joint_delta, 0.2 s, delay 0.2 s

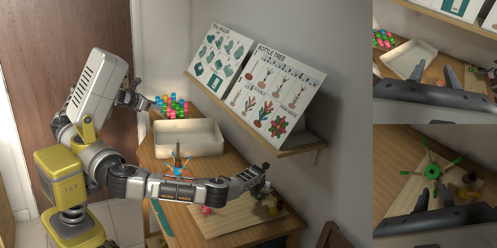R joints 81 47 -99 59 -77 43 -19, 636 -342 73, 47 22 -86, 43 -90 0, 30. L joints 100 52 -75 136 -129 86 75, 462 142 377, 88 -12 -46, -13 -99 0, 46. Torso joints 395. Base. Camera -378 -1009 1047, 58 66 -47, 75 -66 1

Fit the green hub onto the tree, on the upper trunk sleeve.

R499497498499496495509470
